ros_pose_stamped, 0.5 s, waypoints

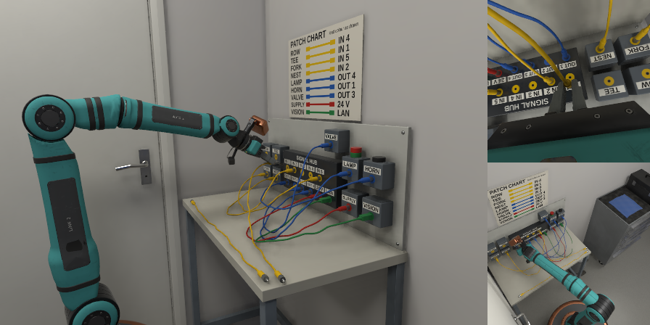R 737 37 179, 80 -7 -59, 8 100 0, 12. Camera 63 -1054 406, 45 88 -18, 89 -46 -3
pose: {position: {x: 0.7374, y: 0.0368, z: 0.1791}, orientation: {x: 0.038, y: 0.891, z: -0.020, w: 0.451}}
gripper: {position: 0.0123}

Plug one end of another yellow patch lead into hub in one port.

pose: {position: {x: 0.7738, y: 0.0327, z: 0.1525}, orientation: {x: 0.038, y: 0.893, z: -0.019, w: 0.447}}
gripper: {position: 0.0000}
